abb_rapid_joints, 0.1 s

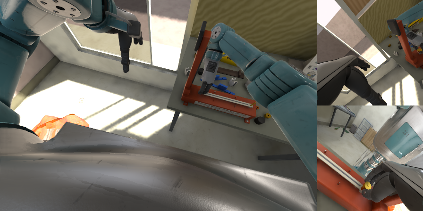R joints 76 2 -72 32 91 -115 -140, 475 -114 884, -9 1 -100, -99 14 9, 18, tips 15 28 124, 24 60 125, 7 61 125. L joints 81 42 -53 142 63 -116 81, 387 158 1107, 0 0 -100, -100 0 0, 96, tips 15 12 123, 21 -106 124, 4 -106 125. Torso joints 326. Base. Camera 121 15 1359, 42 10 -90, 24 -97 0
T_ROB_R: MoveAbsJ [75.5,1.9,-72.2,31.9,90.7,-114.5,-139.6], vmax, fine, tool0;
T_ROB_R: g_MoveTo 18.3;
T_ROB_R: Set_thumb [15.1,27.6,123.8];
T_ROB_R: Set_index [24.4,60.5,125.4];
T_ROB_R: Set_middle [6.6,61.3,124.8];
T_ROB_L: MoveAbsJ [81.0,41.5,-53.3,141.7,62.9,-115.5,81.4], vmax, fine, tool0;
T_ROB_L: g_MoveTo 96.0;
T_ROB_L: Set_thumb [15.2,12.0,123.1];
T_ROB_L: Set_index [21.2,-105.7,124.2];
T_ROB_L: Set_middle [4.1,-106.2,125.3];
Set_torso [325.6];
Set_base [0.0,0.0,0.0];

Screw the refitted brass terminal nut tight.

T_ROB_R: MoveAbsJ [73.2,10.6,-70.9,43.0,99.1,-105.9,-121.0], vmax, fine, tool0;
T_ROB_R: g_MoveTo 3.3;
T_ROB_R: Set_thumb [15.8,34.2,122.3];
T_ROB_R: Set_index [23.6,55.8,123.8];
T_ROB_R: Set_middle [6.5,58.3,123.5];
T_ROB_L: MoveAbsJ [81.0,41.3,-53.5,141.6,62.7,-115.5,81.4], vmax, fine, tool0;
